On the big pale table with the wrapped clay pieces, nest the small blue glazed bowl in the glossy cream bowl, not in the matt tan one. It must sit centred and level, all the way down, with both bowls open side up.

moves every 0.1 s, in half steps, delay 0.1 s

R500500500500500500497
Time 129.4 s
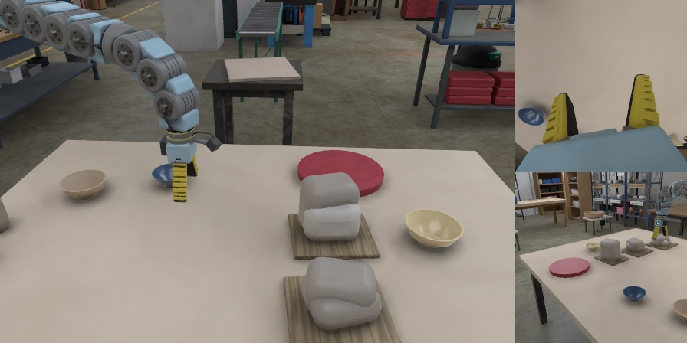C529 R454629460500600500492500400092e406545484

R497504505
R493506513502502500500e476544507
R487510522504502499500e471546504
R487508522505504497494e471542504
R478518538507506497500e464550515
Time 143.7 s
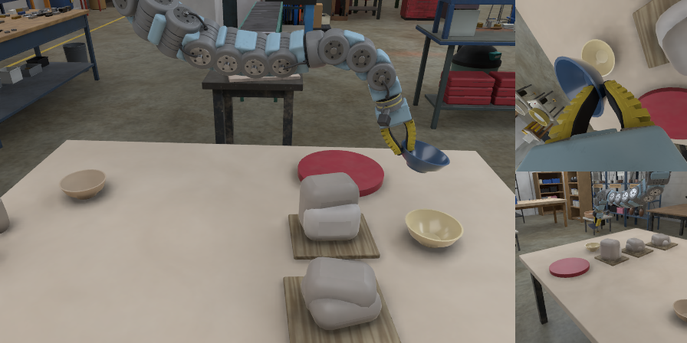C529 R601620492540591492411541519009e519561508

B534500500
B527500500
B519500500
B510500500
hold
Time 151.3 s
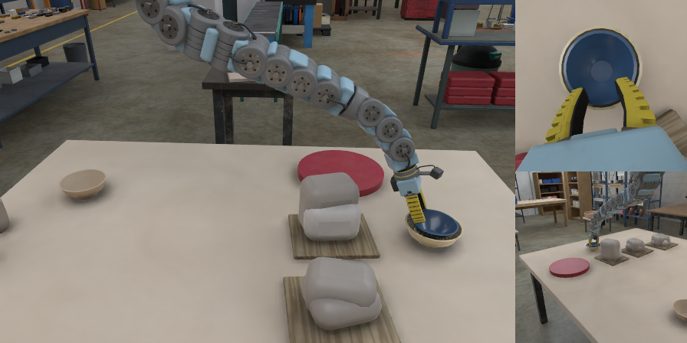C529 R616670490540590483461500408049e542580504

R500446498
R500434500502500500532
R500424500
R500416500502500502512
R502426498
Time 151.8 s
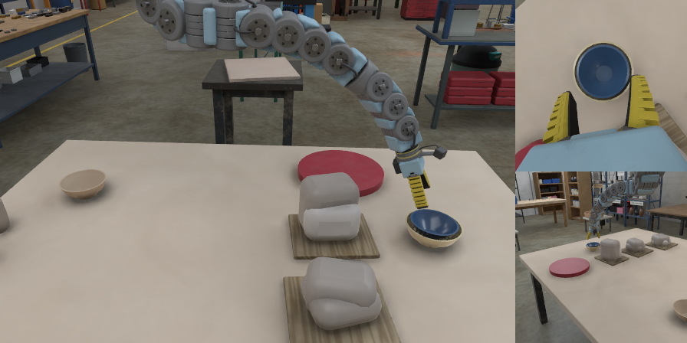C529 R615651490541590483461500408091e547554502

R502448498e497456495
R500472502
hold
R502498502
hold
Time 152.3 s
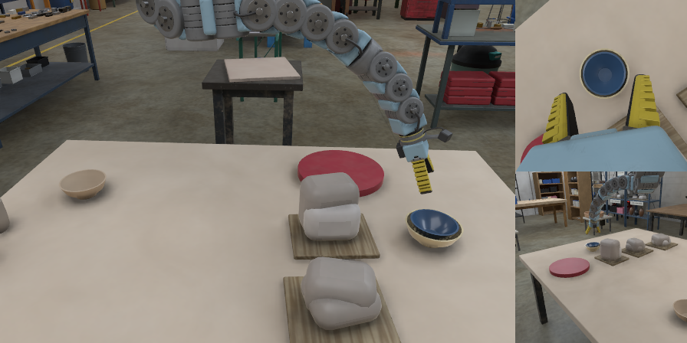C529 R615644489540590483461500408092e547548502

hold
hold
hold
hold
hold
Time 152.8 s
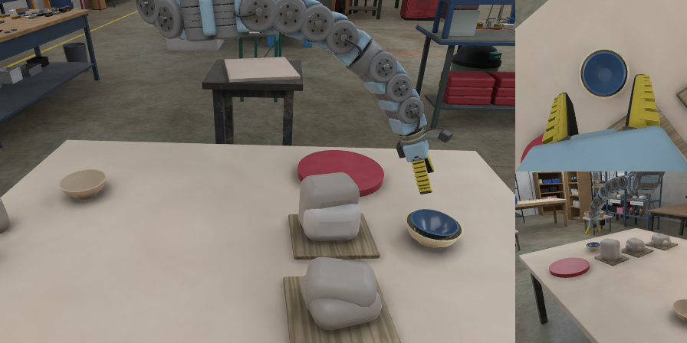C529 R615644489540590483461500408092e547548502

hold
hold
hold
hold
hold
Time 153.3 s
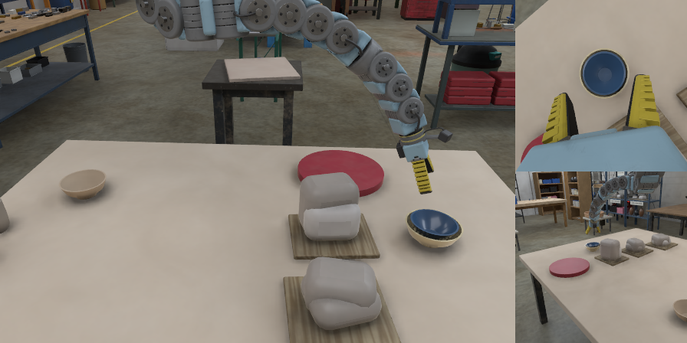C529 R615644490540590483461500408092e547548502

done
